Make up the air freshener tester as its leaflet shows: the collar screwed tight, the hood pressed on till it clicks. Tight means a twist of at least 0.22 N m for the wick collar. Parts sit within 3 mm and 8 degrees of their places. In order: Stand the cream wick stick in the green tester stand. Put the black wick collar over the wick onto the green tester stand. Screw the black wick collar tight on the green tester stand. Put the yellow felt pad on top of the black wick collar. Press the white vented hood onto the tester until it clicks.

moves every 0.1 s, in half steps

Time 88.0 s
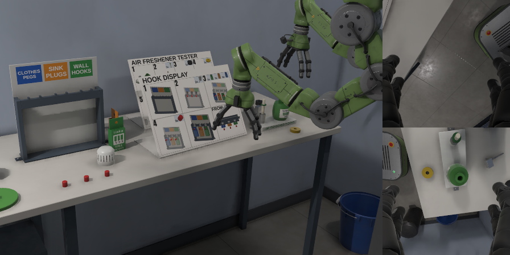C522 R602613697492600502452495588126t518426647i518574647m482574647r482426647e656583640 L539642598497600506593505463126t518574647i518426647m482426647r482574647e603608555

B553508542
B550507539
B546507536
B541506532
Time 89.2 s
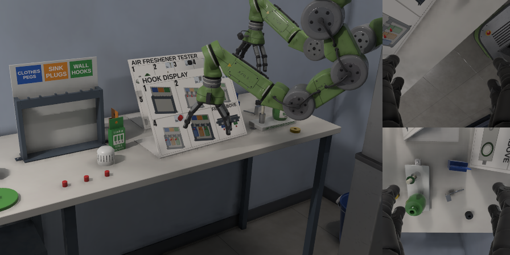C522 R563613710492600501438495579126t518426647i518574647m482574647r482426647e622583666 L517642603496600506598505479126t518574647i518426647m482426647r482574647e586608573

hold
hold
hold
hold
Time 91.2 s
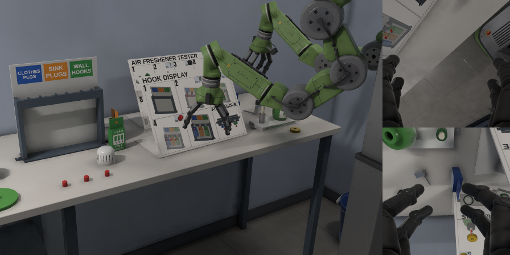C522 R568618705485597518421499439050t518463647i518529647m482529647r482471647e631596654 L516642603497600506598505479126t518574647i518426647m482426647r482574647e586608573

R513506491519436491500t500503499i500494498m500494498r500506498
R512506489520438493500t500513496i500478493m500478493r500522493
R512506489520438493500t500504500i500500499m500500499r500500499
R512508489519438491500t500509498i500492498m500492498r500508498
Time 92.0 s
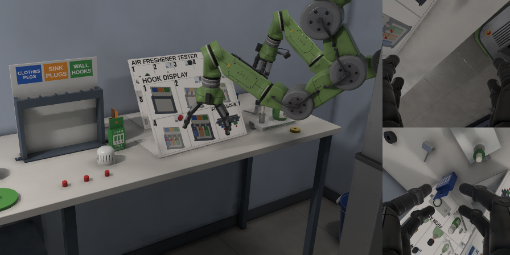C522 R572621701475592529500530405038t518473647i518527646m482527646r482473646e640604646 L516642603497600506598505479126t518574647i518426647m482426647r482574647e586608573

R512506489525440490500
R513508488525440490500
R515506489526440488500
R513508491528442487500
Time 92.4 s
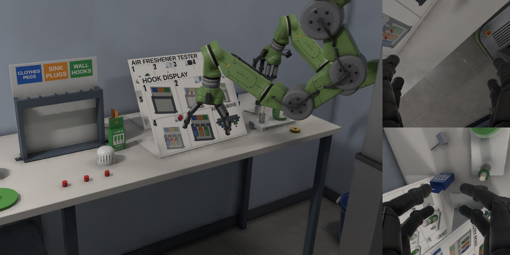C522 R574623699469589534542545421038t518473647i518527646m482527646r482473646e646608642 L516642603497600506598505479126t518574647i518426647m482426647r482574647e586608573

R512508489528442487500
R512508489529442486500
R513508491531442488500
R513508491532444486500
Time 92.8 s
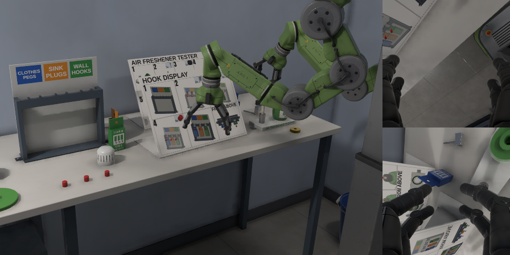C522 R575625697462584538573552456038t518473647i518527646m482527646r482473646e652612637 L516642603497600506598505479126t518574647i518426647m482426647r482574647e586608573

R515508489532446486500
R513506488535446487500
R512508489535446487500
R512508489537446486500
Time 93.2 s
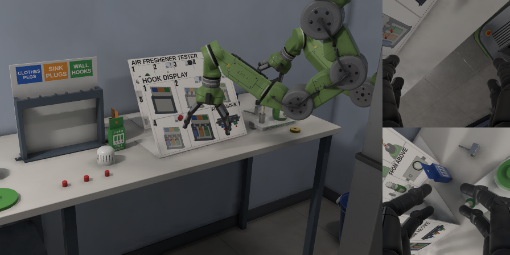C522 R577626696456579542586551495038t518473647i518527646m482527646r482473646e660616632 L516642603496600506598505479126t518574647i518426647m482426647r482574647e585608573

R513508491537446486500
R515508489538448485500
R515508489540450483500
R512510489541452485500
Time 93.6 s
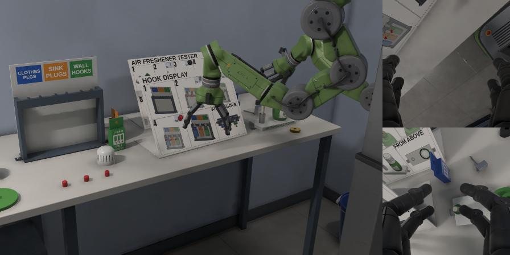C522 R579628694448573544584535540038t518473647i518527646m482527646r482473646e667619627 L516642603496600506598505479126t518574647i518426647m482426647r482574647e585608573

R512510489541452485500
R512508489541454485500
R511506492538460487500
R510506493532468489500
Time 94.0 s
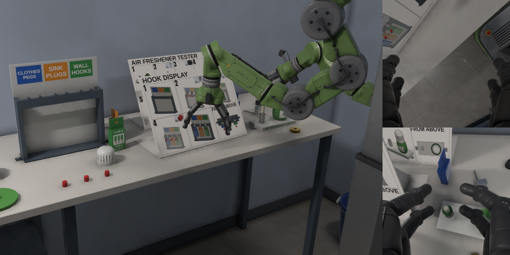C522 R581630692440565546566508574038t518473647i518527646m482527646r482473646e675621622 L516642603496600506598505479126t518574647i518426647m482426647r482574647e585608573

R508504494524476492500
R505502496512486496500
R503500498504494499500
hold
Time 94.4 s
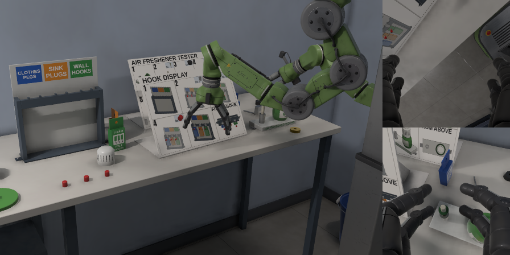C522 R582630691438563546559500580038t518473647i518527646m482527646r482473646e678621620 L516642603496600506598505479126t518574647i518426647m482426647r482574647e585608573

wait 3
R503498498
hold
R503498498
hold
hold
R490506503t500503499i500498500m500498500r500502500
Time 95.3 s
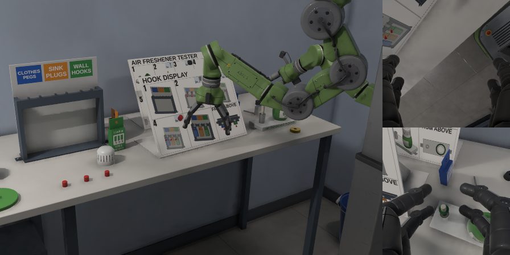C522 R582630691438563546559500580038t518473647i518527646m482527646r482473646e678621620 L516642603496600506598505479126t518574647i518426647m482426647r482574647e585608573

R478518506t500506499i500496500m500496500r500504500
R476528508t500505500i500496500m500496500r500504500
R484536505t500504500i500496500m500496500r500504500
R493542500i500496499m500496499r500504499
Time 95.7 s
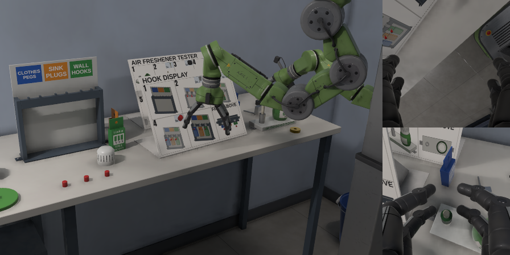C522 R577637693438563546559500580028t518479646i518523646m482523646r482477646e676622621 L516642603496600506598505479126t518574647i518426647m482426647r482574647e585608573

R500540497t500512496i500481494m500481494r500519494
R503534498t500501500i500498500m500498500r500502500
R503526498t500509497i500488496m500488496r500512496
R503514500t500494502i500508503m500508503r500491503
